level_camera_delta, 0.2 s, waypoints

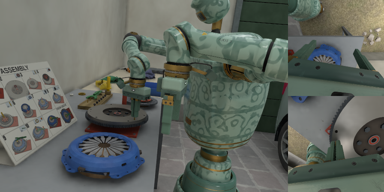R -13 296 921, 0 100 0, -82 0 57, 3. L 89 197 572, 0 100 0, -32 0 -95, 110. Base. Camera 386, 2 23 97, 100 -9 0

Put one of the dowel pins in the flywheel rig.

R500505500500500500497 L500500500500500500500
